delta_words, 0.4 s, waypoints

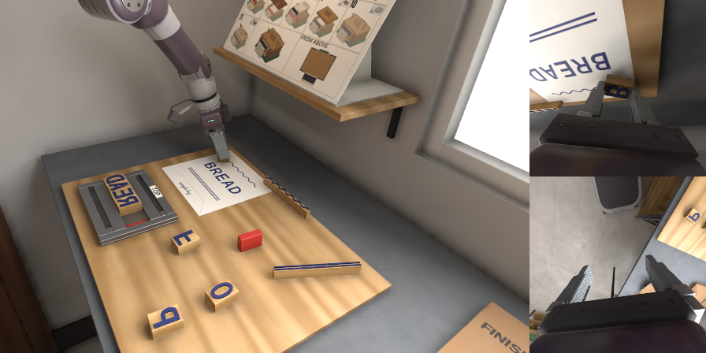R -213 227 70, 0 100 0, 41 0 91, 94. L -80 473 859, 30 95 3, -16 1 99, 45. Base. Camera 514, 3 54 84, 100 -6 0

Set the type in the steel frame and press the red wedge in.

R right 0 tipaway 0 L left 18 up 42 near 32 cw 8 close 12 B500500500
